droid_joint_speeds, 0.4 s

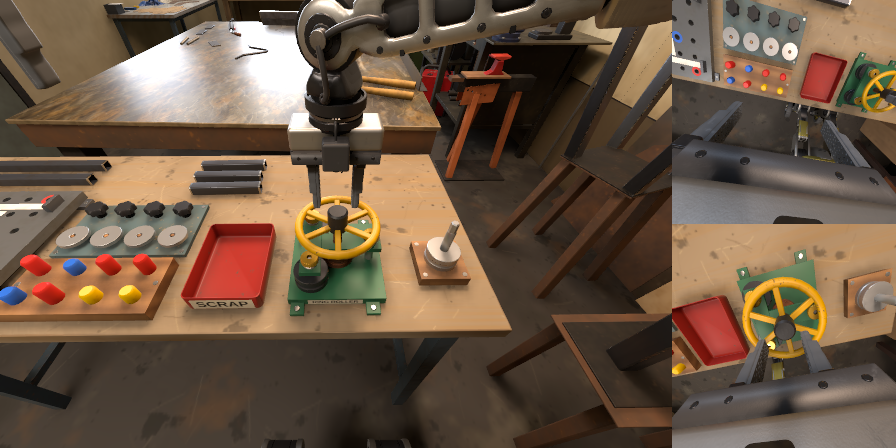R joints 118 10 -113 89 -60 75 -111, 430 0 971, 0 0 -100, 0 -100 0, 46. L joints 154 53 -131 90 124 -105 28, 395 336 1154, 0 0 -100, 0 -100 0, 110. Torso joints 358. Base. Head 0 46. Camera 121 0 1233, 70 0 -72, 0 -100 0

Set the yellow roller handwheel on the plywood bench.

[-0.02, -0.01, -0.01, -0.01, -0.01, -0.01, 0.00, 0.58, 0.00, 0.00, 0.00, 0.00, 0.00, 0.00, 0.00, 0.00, 0.000, 0.000, 0.000, 0.000, 0.00, 0.00]
